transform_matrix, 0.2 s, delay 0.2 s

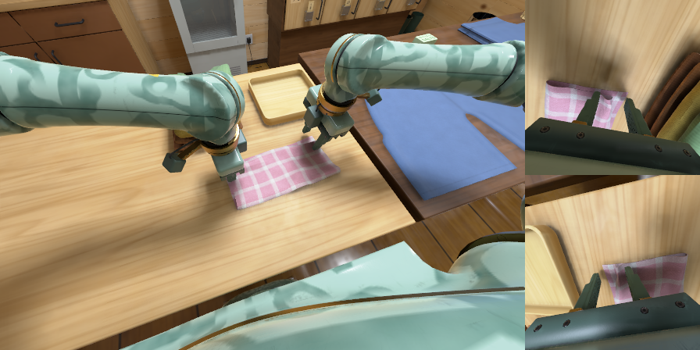R 475 -244 24, 17 3 -99, -98 -10 -17, 44. L 452 -16 24, 17 1 -99, 98 11 17, 44. Base. Head -18 60. Camera 200 -21 403, 47 -15 -87, -31 -95 0
right matrix: 0.103 -0.980 0.168 0.475 -0.994 -0.099 0.035 -0.244 -0.018 -0.171 -0.985 0.024; gripper: 0.044
left matrix: -0.108 0.979 0.172 0.452 0.994 0.107 0.014 -0.016 -0.004 0.172 -0.985 0.024; gripper: 0.044
base: 0.000 0.000 0.000
head: -0.313 1.048

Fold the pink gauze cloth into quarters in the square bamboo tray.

right matrix: 0.104 -0.980 0.169 0.470 -0.994 -0.100 0.035 -0.245 -0.018 -0.171 -0.985 0.064
left matrix: -0.107 0.979 0.174 0.446 0.994 0.106 0.014 -0.016 -0.005 0.175 -0.985 0.065
